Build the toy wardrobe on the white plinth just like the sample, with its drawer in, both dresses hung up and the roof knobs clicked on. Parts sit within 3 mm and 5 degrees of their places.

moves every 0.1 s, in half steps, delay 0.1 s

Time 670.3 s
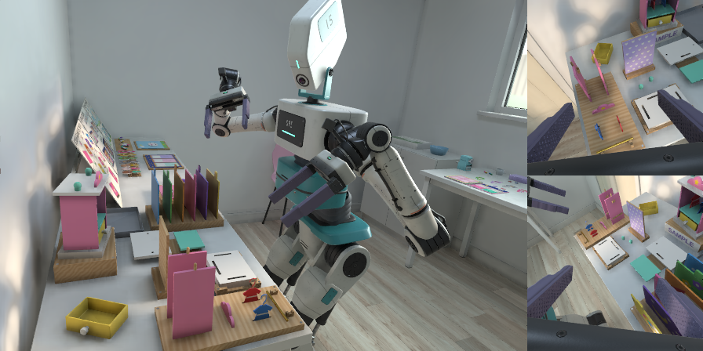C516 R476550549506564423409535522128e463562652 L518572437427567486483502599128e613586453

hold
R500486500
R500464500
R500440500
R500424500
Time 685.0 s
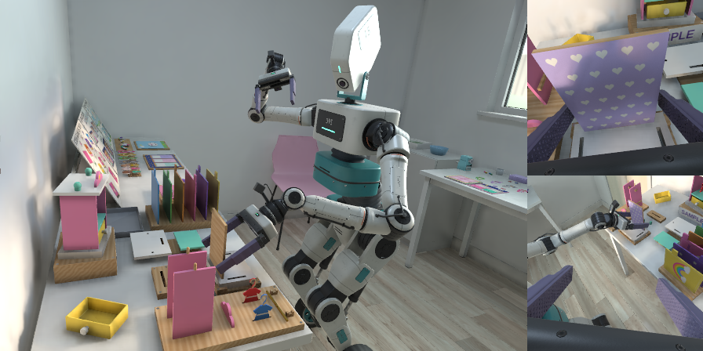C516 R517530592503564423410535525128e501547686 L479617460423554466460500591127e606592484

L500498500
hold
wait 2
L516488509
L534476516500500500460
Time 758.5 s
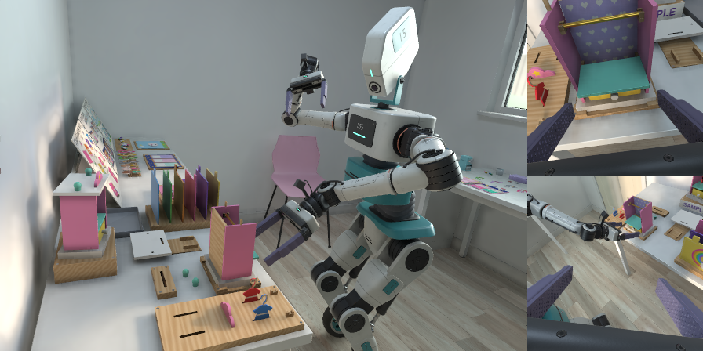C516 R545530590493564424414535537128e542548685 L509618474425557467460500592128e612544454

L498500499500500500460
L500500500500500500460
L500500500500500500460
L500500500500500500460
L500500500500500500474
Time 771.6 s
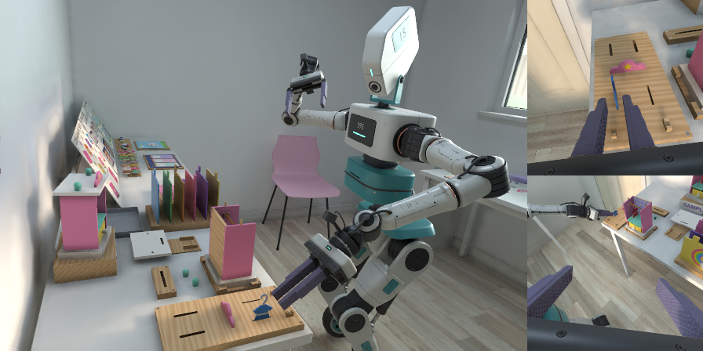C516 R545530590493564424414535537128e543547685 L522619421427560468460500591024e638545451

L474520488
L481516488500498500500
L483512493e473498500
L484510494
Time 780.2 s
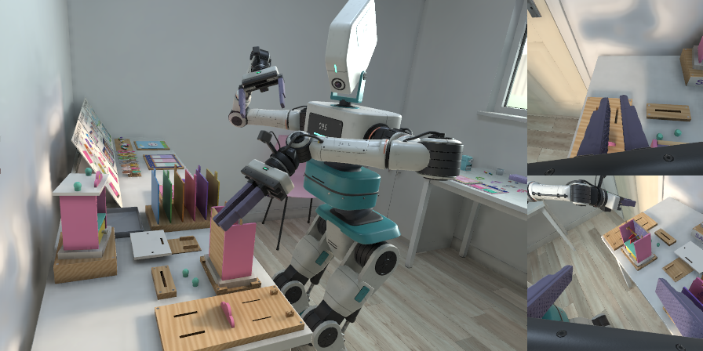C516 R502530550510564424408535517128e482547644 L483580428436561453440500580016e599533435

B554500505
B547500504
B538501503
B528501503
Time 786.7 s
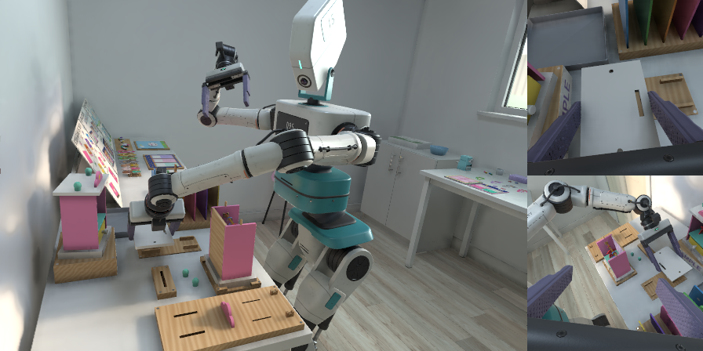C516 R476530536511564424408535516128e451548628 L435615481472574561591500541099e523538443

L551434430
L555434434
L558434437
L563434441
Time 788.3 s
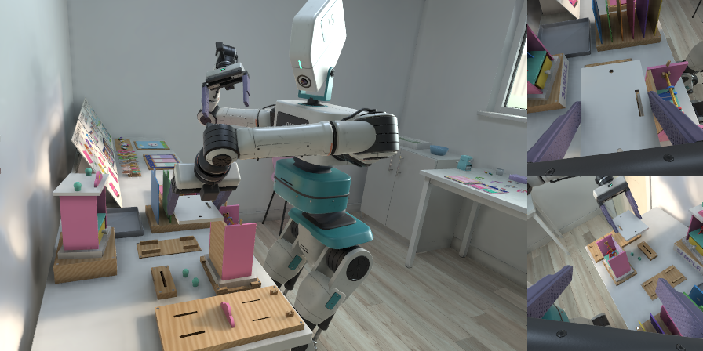C516 R476530536511564424408535516128e451548628 L470581452472574561591500541099e561523424

L555502540
L558504543501500498500e562518490
L559504541
L555504540
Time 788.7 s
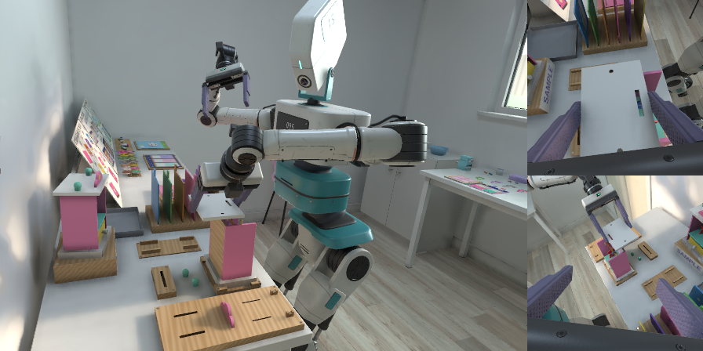C516 R476530536511564424408535516128e451548628 L482582461472574561591500542099e574525422

L548504537
L533508523
L518514513
L506518505
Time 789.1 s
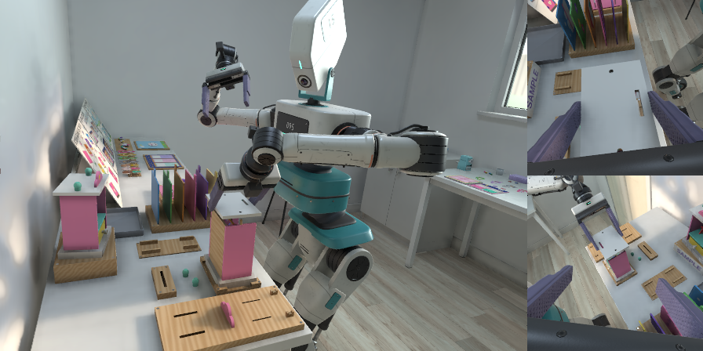C516 R476530536511564424408535516128e451548628 L491583467472574561591500542099e584529422

L502518501
L501516498
L500516500
L500516500
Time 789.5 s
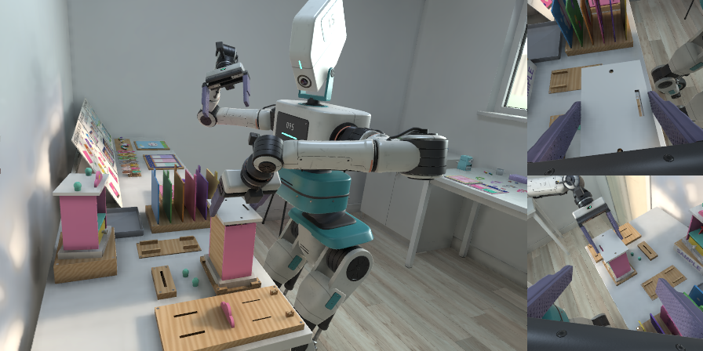C516 R476530536511564424408535516128e451548628 L491587467473574562591499541099e584530421

L500516500
hold
hold
hold
L500506500500500500519
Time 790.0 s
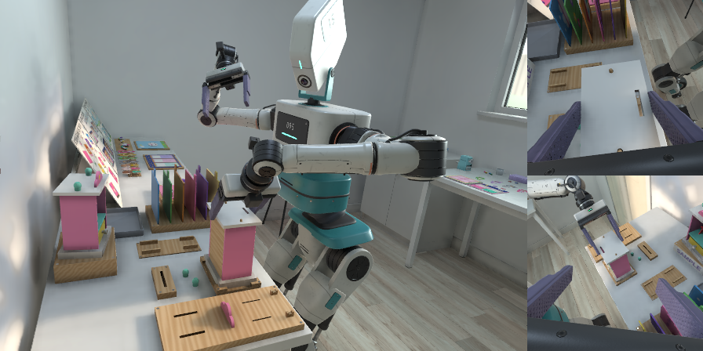C516 R476530536511564424408535516128e451548628 L491589467472574562591500541099e584531421

hold
hold
hold
hold
L500498500
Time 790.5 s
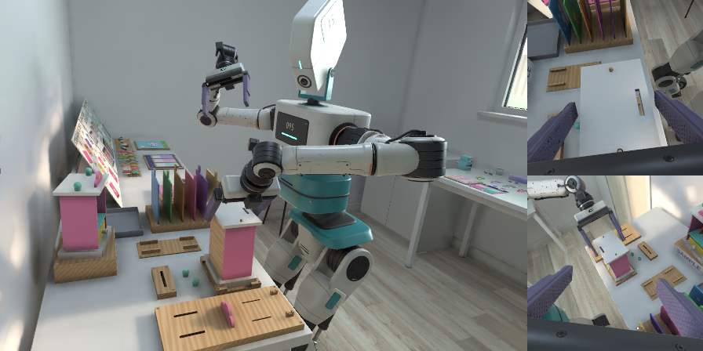C516 R476530536511564424408535516128e451548628 L491590467473574562591499541118e584531421

hold
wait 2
L504480493
L506458484500500500460
L511448475502500501460
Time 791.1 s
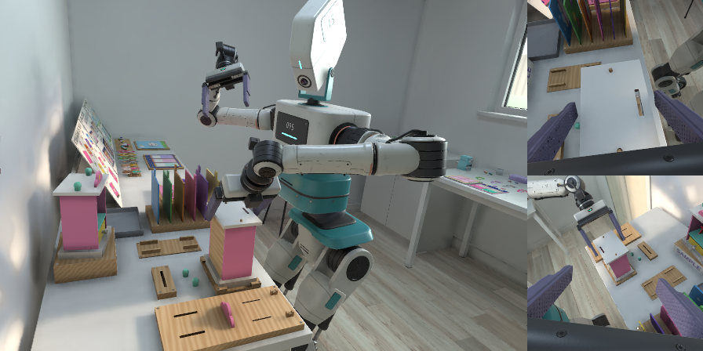C516 R476530536511564424408535516128e451548628 L491589467473574562591499541118e585531421

L518452468504500501460
L524462452506500502460
L527480436509500502460
L525504423510500504460
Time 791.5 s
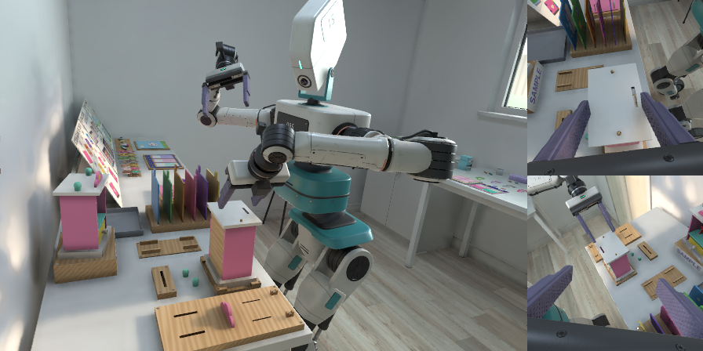C516 R476530536511564424408535516128e451548628 L494579461471572563591500542078e590532422

L519528418512500505460
L513544418512502505472
L508556422512502505500e474504496
L502564428509500505500e458502493
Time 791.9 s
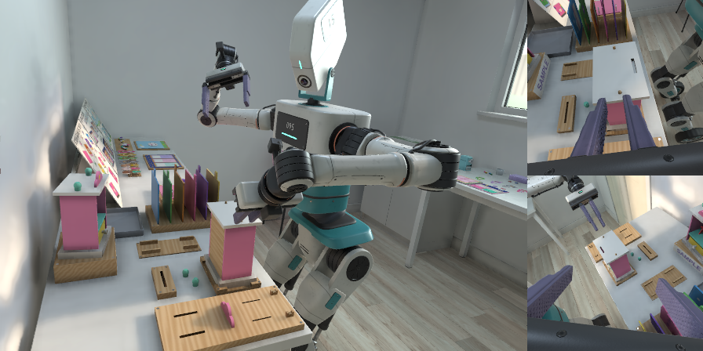C516 R476530536511564424408535516128e451548628 L499582441469565570591500541024e591535422

L498570432509500505500
L496574435507500504500
L495578439
L492578445502498501500
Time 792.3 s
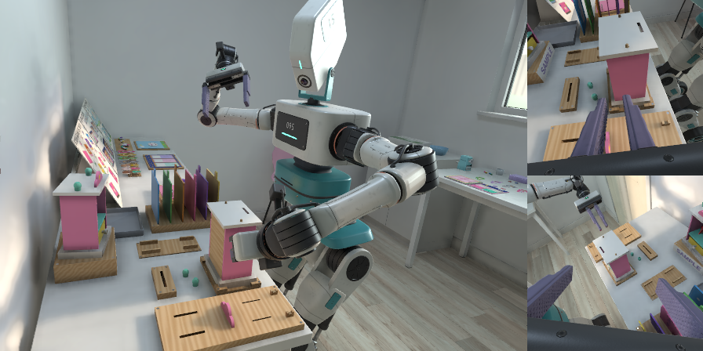C516 R476530536511564424408535516128e451547628 L500595428467558574591500541024e579538420

L490576454
L489562467
L490542481
L494520492
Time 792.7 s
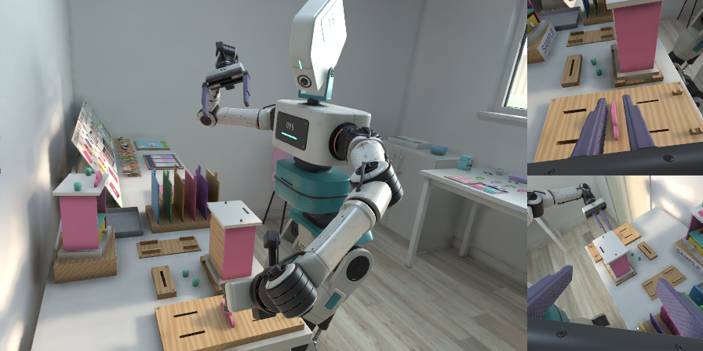C516 R476530536511564424408535516128e451547628 L498613416466556575591500541024e563549422

hold
hold
L500502500
L499504502
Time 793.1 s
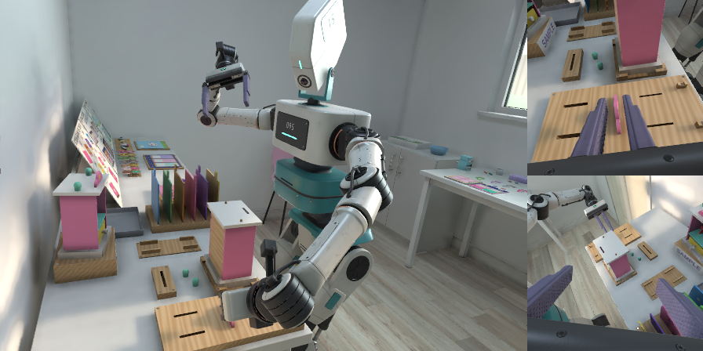C516 R476530536511564424408535516128e451547628 L497616415466557575591500541024e561551422

L495518509498502499500
L490532515
L490536518
L492532515
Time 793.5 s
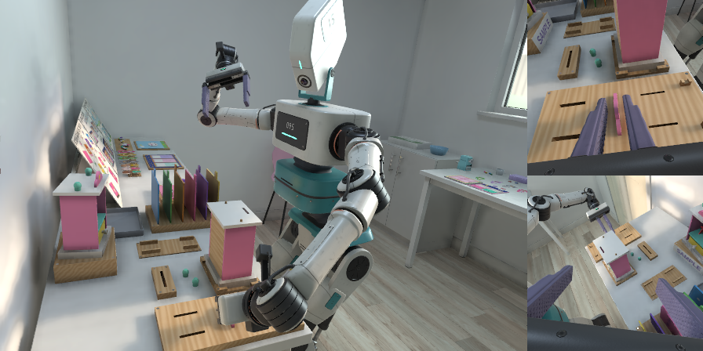C516 R476530536511564424408535516128e451548628 L496619417467558575591500541024e559552423

L494528513
L494522510
L498512506500502500500
hold
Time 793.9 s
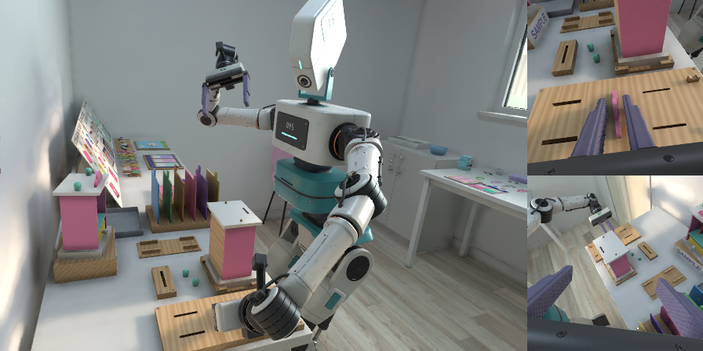C516 R476530536511564424408535516128e451547628 L494626420467558575591500540024e559555423

hold
L500500500498500499476
hold
hold
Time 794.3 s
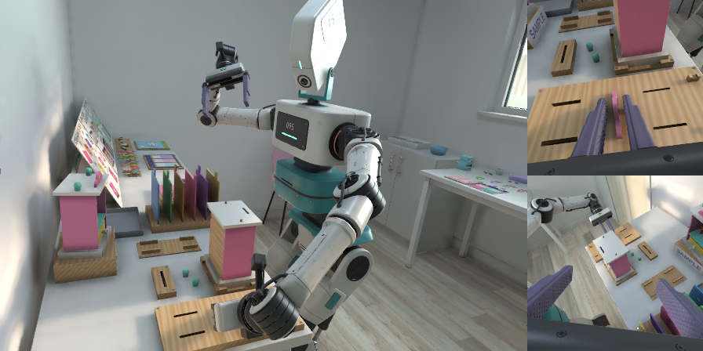C516 R476530536511564424408535516128e451547628 L494626420468558575592499540024e558555423

hold
hold
hold
hold
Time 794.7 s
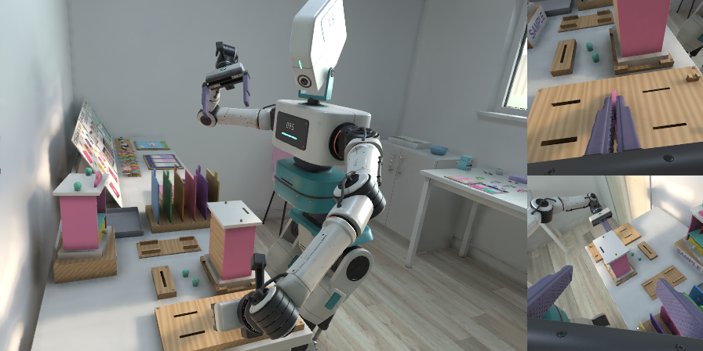C516 R476530536511564424408535516128e451548628 L494626420468558575592499540005e558555423

hold
L500484500
L497464500
L486444507e515460492
L474430517e514448493
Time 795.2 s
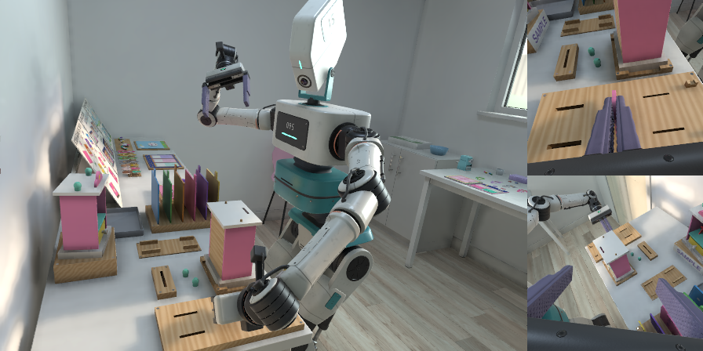C516 R476530536511564424408535516128e451547628 L494622420468558575592499540005e560553423

L462418528
L457414534
L456412538502500501500
L459412541
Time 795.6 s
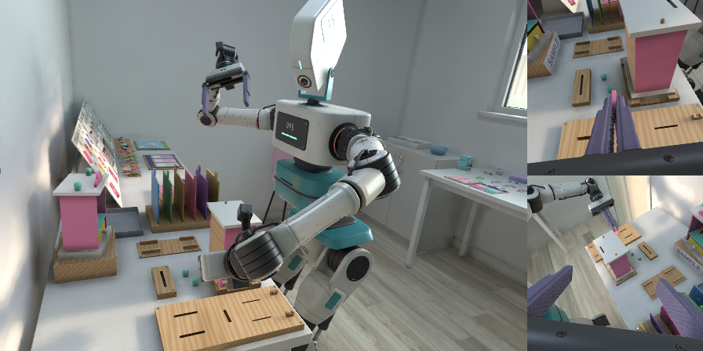C516 R476530536511564424408535516128e451548628 L485603427468559574592500540005e562542421

L463412548
L468414555e513456503
L479420564
L492430570
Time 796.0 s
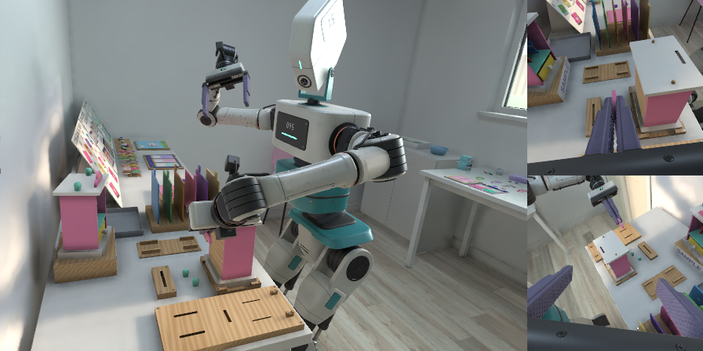C516 R476530536511564424408535516128e451547628 L478584438467558575592500540005e565533422

L509448575
L526468576
L545490576
L556508570500500500500
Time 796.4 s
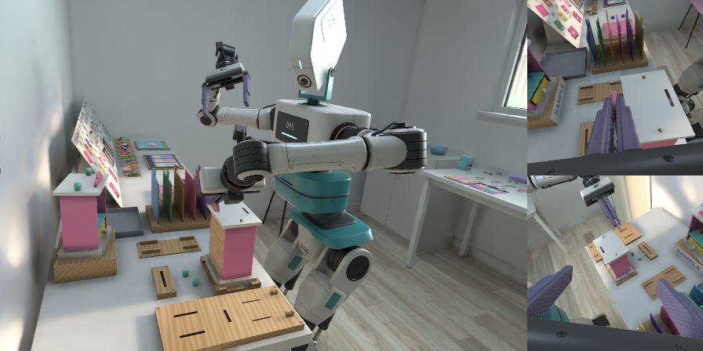C516 R476530536511564424408535516128e451548628 L481574455467558574592500540005e574528422

L550516552
L536514534
L518510516
hold
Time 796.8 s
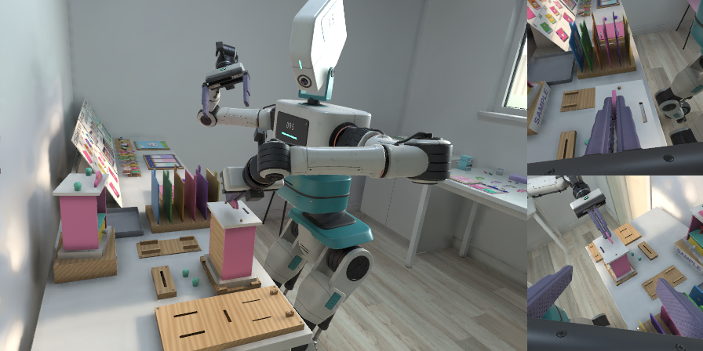C516 R476530536511564424408535516128e451548628 L490577465467558574591500540005e587532421

hold
L500500500
L502500501
L513504509500498500500
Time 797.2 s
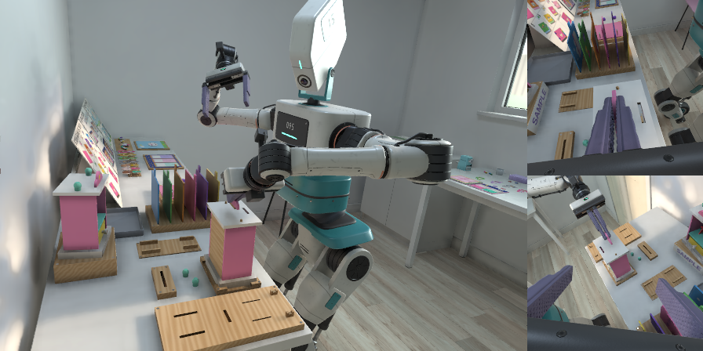C516 R476530536511564424408535516128e451547628 L491577465467558574592500540005e587532421

L524508518
L533510526
L534510528
L525512520
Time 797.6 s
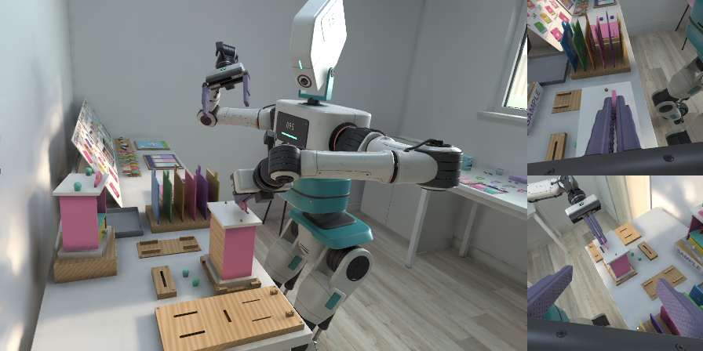C516 R476530536511564424408535516128e451547628 L496579470466558574591500541005e593535422

L513514509
L506518502
L502518501
L500514500
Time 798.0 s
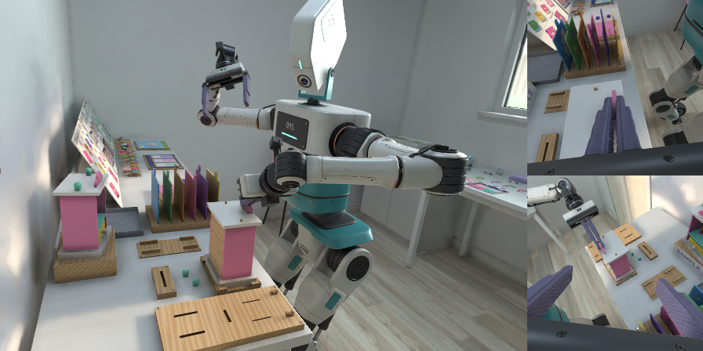C516 R476530536511564424408535516128e451547628 L499582471467558574591500541005e596537423

L500512500
L500508500
L500504500
hold
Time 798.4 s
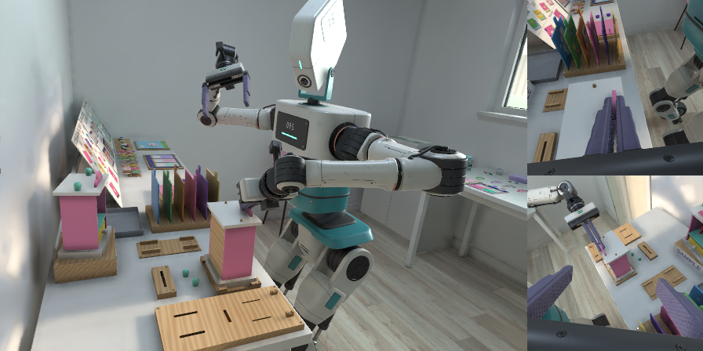C516 R476530536511564424408535516128e451547628 L499584472467558574591500541005e596538423

hold
L500502500500500500519
hold
hold
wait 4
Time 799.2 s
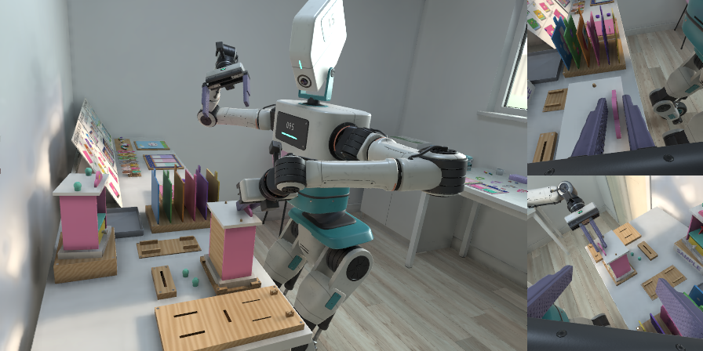C516 R476530536511564424408535516128e451548628 L499584472467558574591500541024e596538423

hold
L504482490
L509464481
L507456480
L499460483
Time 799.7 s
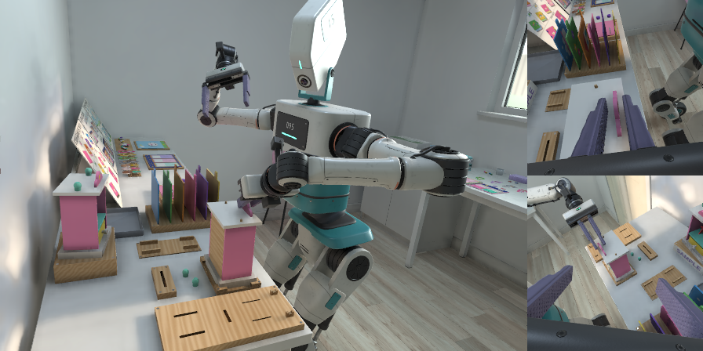C516 R476530536511564424408535516128e451547628 L500581469467558574591500541024e597538423

L475470489
L452480497500500500506
L429486502
L414486501e412460494
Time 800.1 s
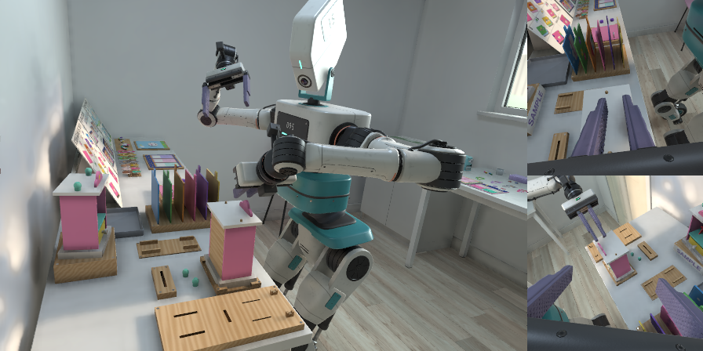C516 R476530536511564424408535516128e451547628 L495574467467558574591500541024e592534422

L408492499500500500500e406460500
L413504493
L430526486500500500500
L446544479500502500500
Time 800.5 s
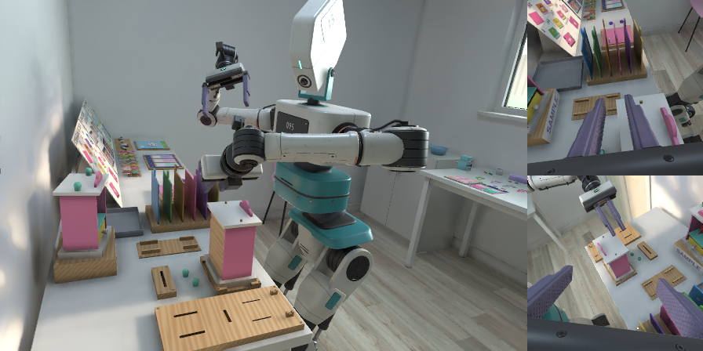C516 R476530536511564424408535516128e451547628 L478572467467558574591500540030e573527422

L464566468499502502500
L479582463499502502500
L495590461500504500500
L505592461500504500500e475538502
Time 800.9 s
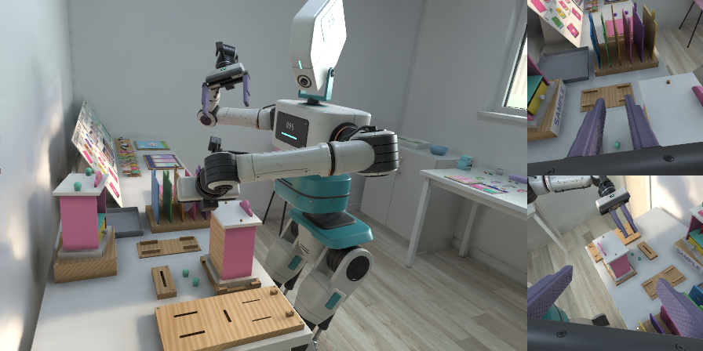C516 R476530536511564424408535516128e451547628 L467586461469558575592500538030e561532423

L512590462499504502500e485534502
L517590462e486540501
L520586462498502499500e483542504
L522580466498504499500e479540506
